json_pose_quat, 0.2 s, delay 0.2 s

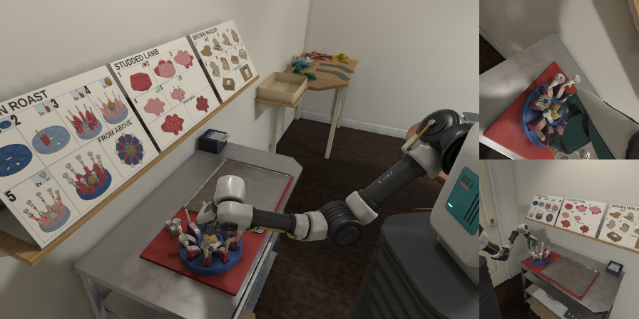R 553 -271 159, -32 -11 -94, 84 -48 -23, 25, tips 15 19 125, 15 75 125, 6 43 74, -10 40 66, -21 39 60. Base. Camera 580 424 884, -11 -83 -54, -99 11 3
{"arm": {"position": [0.553, -0.271, 0.159], "rotation": [0.037, -0.845, -0.506, 0.169], "gripper": 0.025, "thumb": [0.015, 0.019, 0.125], "index": [0.015, 0.075, 0.125], "middle": [0.006, 0.043, 0.074], "ring": [-0.010, 0.040, 0.066], "little": [-0.021, 0.039, 0.060]}, "base": [0.000, 0.000, 0.000]}

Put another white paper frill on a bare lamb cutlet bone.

{"arm": {"position": [0.570, -0.294, 0.099], "rotation": [-0.016, -0.907, -0.382, 0.178]}}
